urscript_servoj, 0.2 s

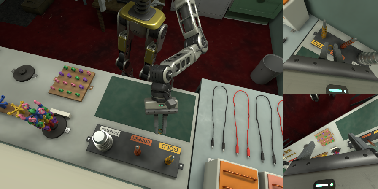R joints 128 4 -96 73 -53 98 -111, 402 35 401, 0 0 -100, 0 100 0, 110. L joints 43 43 -24 82 20 -77 -137, 610 460 164, 59 39 -71, 55 -84 0, 17. Torso joints 466. Base. Camera 799 484 759, -42 -24 -88, -51 86 1
servoj([2.2321, 0.0758, -1.6823, 1.2769, -0.9231, 1.7089, -1.9326]) # right
rq_move(0) # right
servoj([0.7503, 0.7571, -0.4208, 1.4267, 0.3577, -1.3384, -2.3835]) # left
rq_move(215) # left
set_torso([0.466])
set_base([0.000, 0.000, 0.0000])

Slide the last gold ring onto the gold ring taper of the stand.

servoj([0.8998, 0.7206, -0.4414, 1.1740, 0.3674, -1.2531, -2.4861]) # left
rq_move(255) # left
set_base([0.000, 0.000, -0.0001])
